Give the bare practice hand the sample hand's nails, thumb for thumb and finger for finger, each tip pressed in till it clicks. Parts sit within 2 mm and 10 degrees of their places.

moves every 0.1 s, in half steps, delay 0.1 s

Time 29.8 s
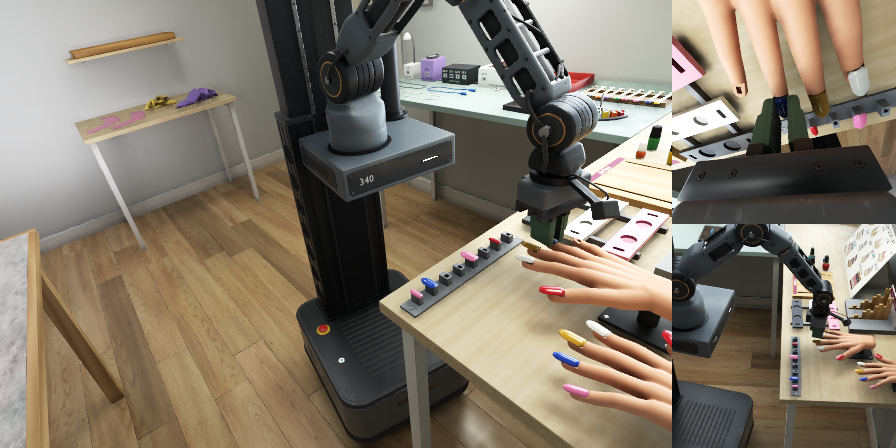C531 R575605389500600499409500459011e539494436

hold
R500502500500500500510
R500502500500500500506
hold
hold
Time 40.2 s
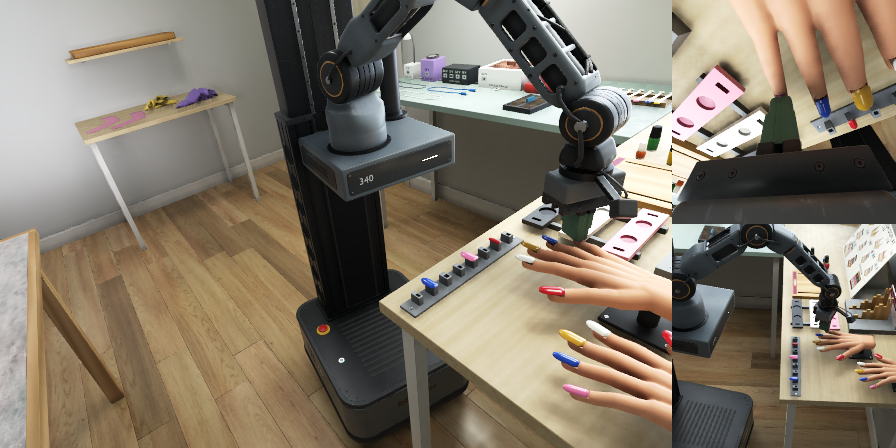C531 R586604388500600499402500482000e544498436

R486482501504494502500
R462470502502480500500
R448480503500470500500
R450506501500466500500
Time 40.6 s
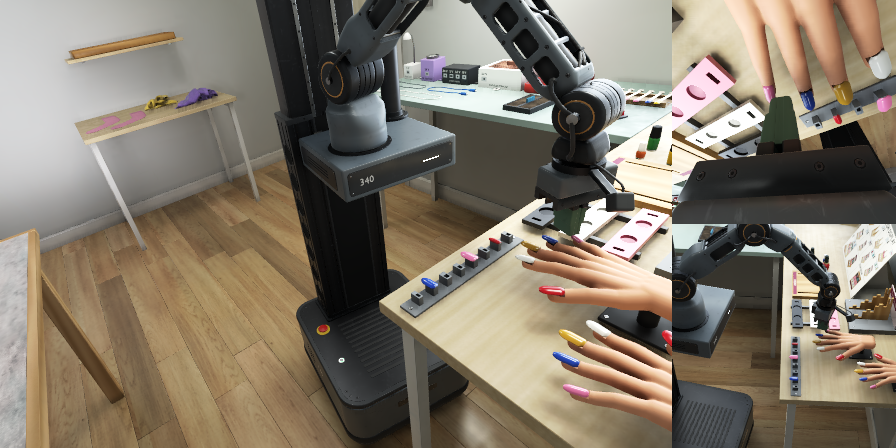C531 R581600389500600501404500473000e542496437

R466522500500474500500
R484522501
R494520502
R498526506
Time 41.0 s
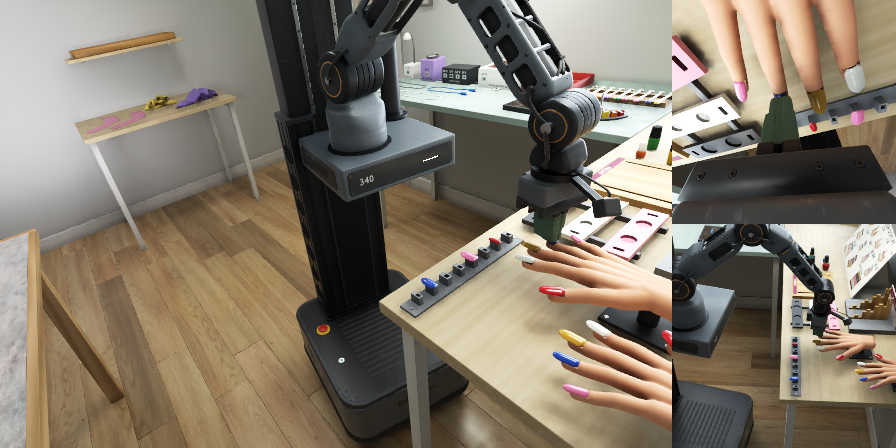C531 R575603389500600500409500459000e539494437

R496530506502500502500
R496532506
R498518506
R500498502
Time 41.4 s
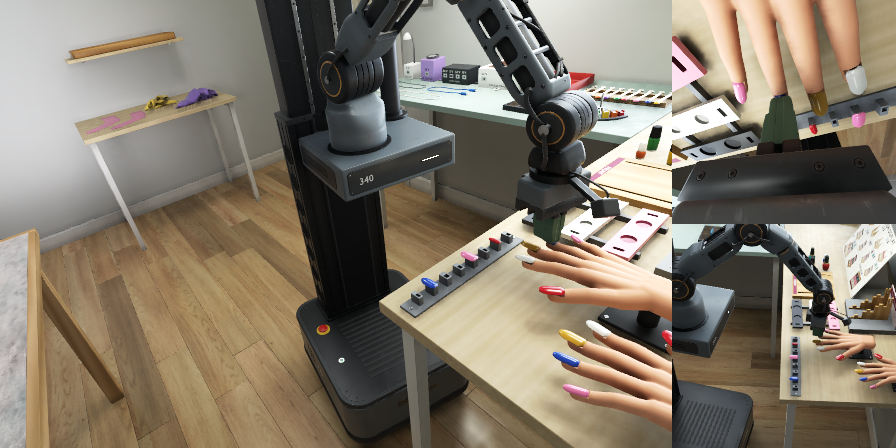C531 R575604389501600499409500459000e539494436

R488484497504494502500
R469472488502484500500
R457480484502478500500
R459506484500474502500
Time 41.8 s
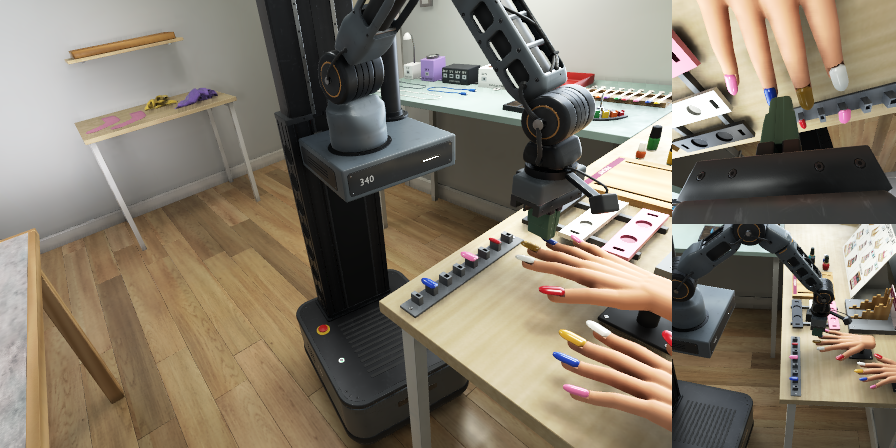C531 R570601387500600501412500452000e537492437

R472524491500480502500
R488524497500490500500
R496520502
R498524504
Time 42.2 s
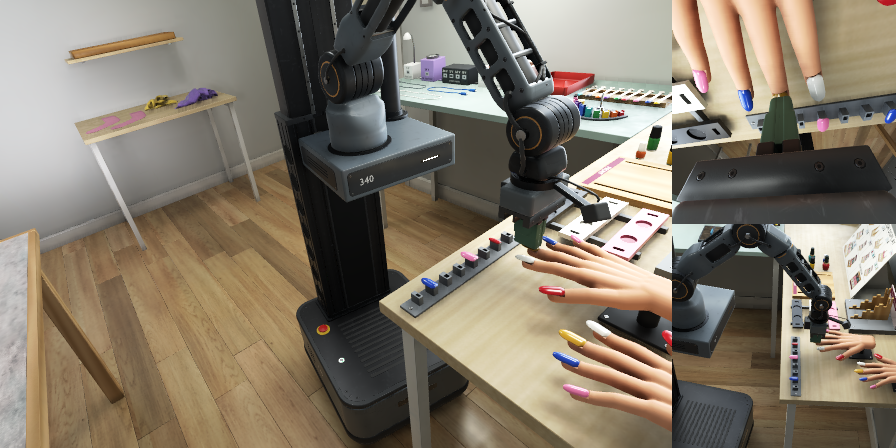C531 R566604386500600500418500442000e534493435

R498528506
R498526506
R498516504
R500498502
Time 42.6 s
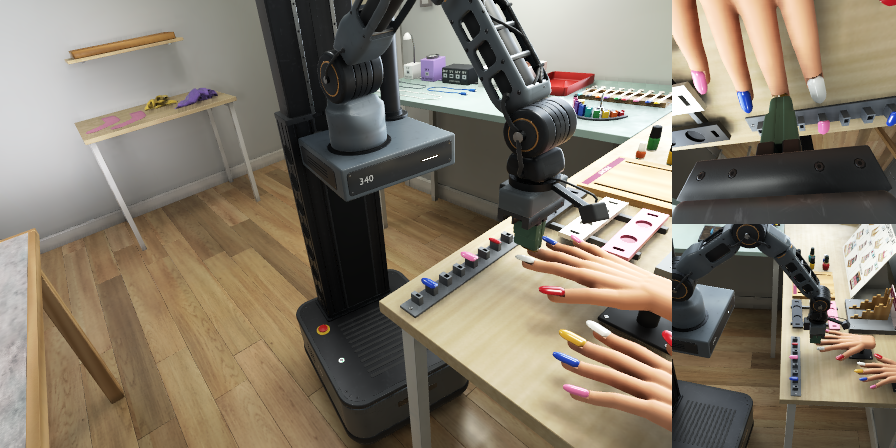C531 R566604386501600499418500442000e534493435

R493482490504496502500
R481470471502484502500
R474480461500476500500
R476506465500474500500
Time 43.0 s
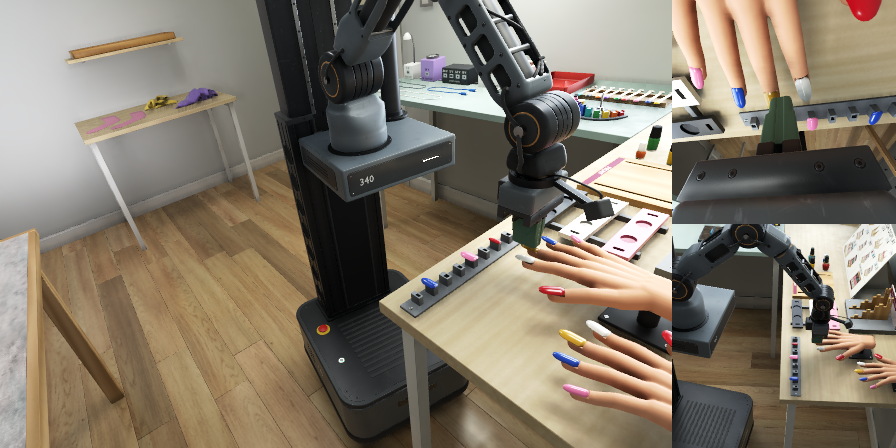C531 R563600382499600501423500436000e533492435

R481522477500480500500
R491522490
R496520500
R498526504
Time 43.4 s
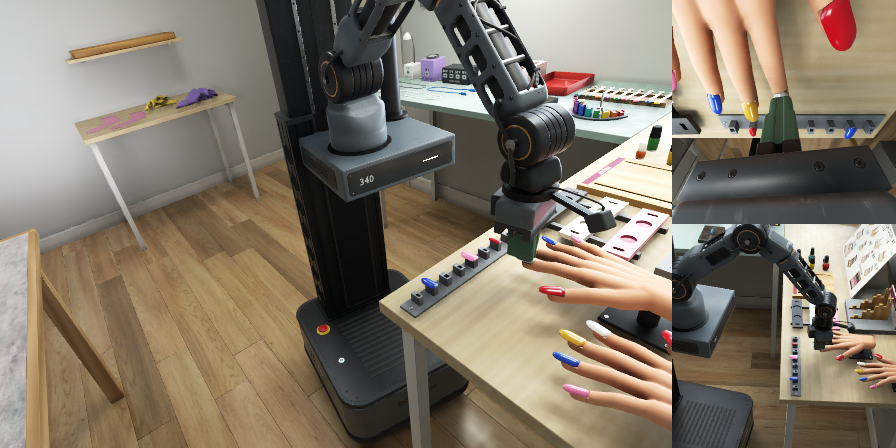C531 R560603378500600501431500428000e531495431

R498530506
R498532506
R498516504
R500498500
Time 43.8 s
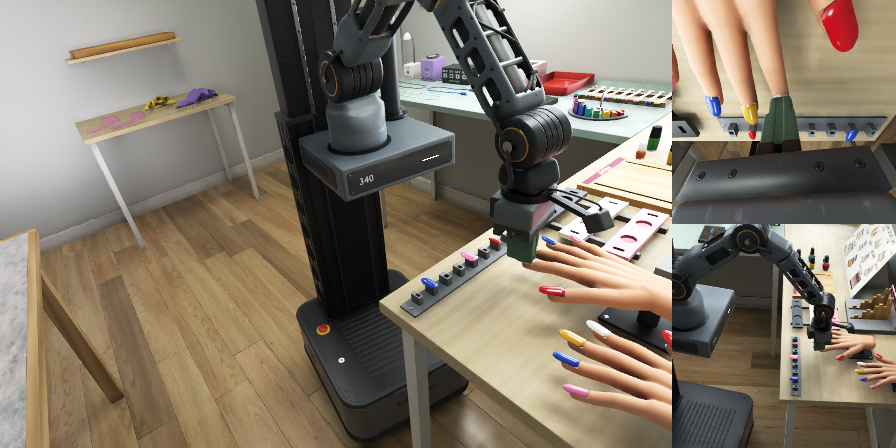C531 R560604378501600499431500428000e532495431

R500482492504494502500
R501472478502484502500
R504476458500476500500
R505488438500468500500
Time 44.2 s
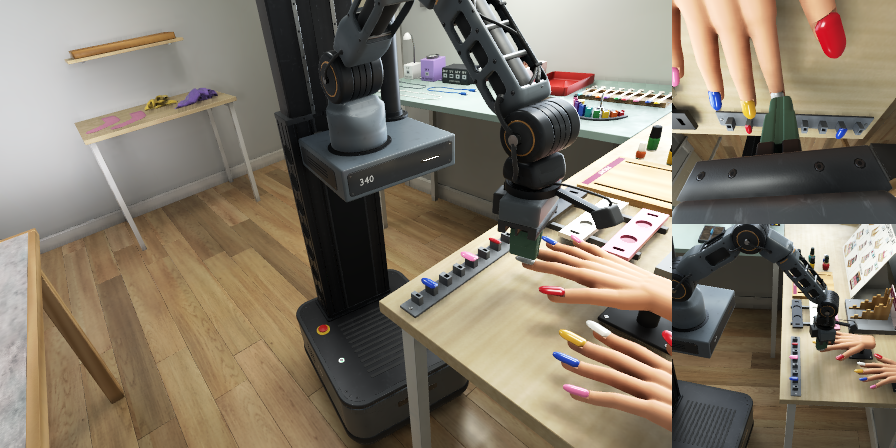C531 R560601375499600501436500423000e531495431

R506498430500466500500
R503504432498464500500
R505510448498466500500
R504518466500470500500
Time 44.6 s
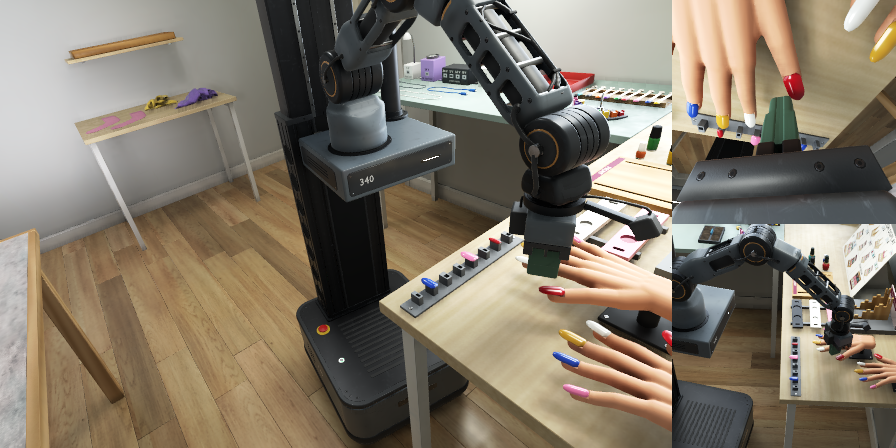C531 R561600361499600500458500409000e531502425

R501520482500480500500
R498520494498490500500
R498518500
R498524506500500500500
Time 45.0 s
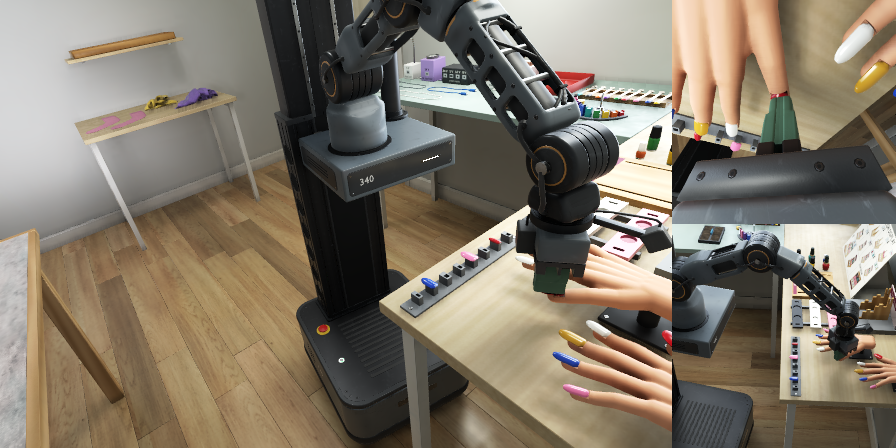C531 R562603358499600500470499405000e532507422

R498530506
R498530506
R498518506
R500498502
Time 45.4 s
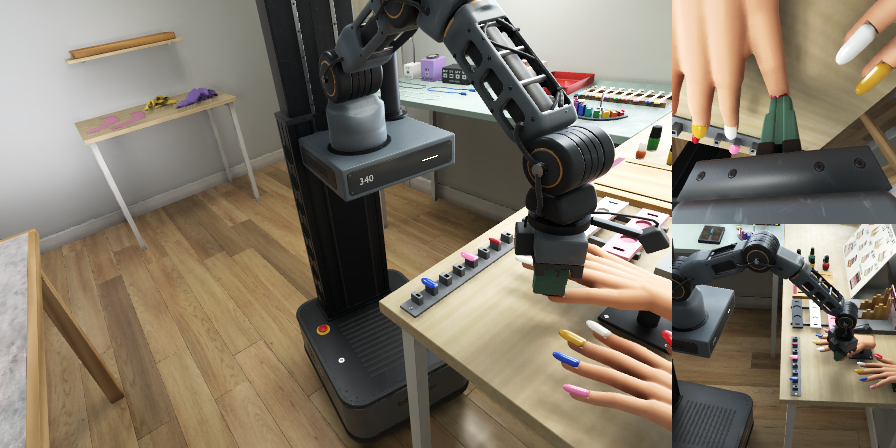C531 R562604358500600499470499405000e532507422

R500488502
R500488500
hold
hold
